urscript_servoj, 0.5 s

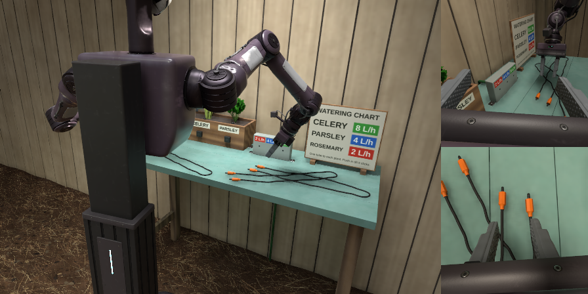R joints 115 11 142 86 68 25 -77, 495 -334 916, 7 50 -86, 99 -13 0, 40. L joints 26 49 -32 116 -32 13 -135, 503 9 1097, 33 -94 -7, -93 -31 -19, 110. Torso joints 740. Base. Camera -758 -484 1394, 90 27 -35, 30 -95 3
servoj([2.0120, 0.1936, 2.4714, 1.5007, 1.1913, 0.4325, -1.3389]) # right
rq_move(163) # right
servoj([0.4588, 0.8465, -0.5671, 2.0256, -0.5584, 0.2288, -2.3628]) # left
rq_move(0) # left
set_torso([0.740])
set_base([0.000, 0.000, 0.0000])

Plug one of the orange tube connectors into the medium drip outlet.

servoj([1.9072, 0.1885, 2.5051, 1.3113, 1.2220, 0.4089, -1.2022]) # right
servoj([0.4581, 0.8483, -0.5654, 2.0296, -0.5580, 0.2280, -2.3608]) # left
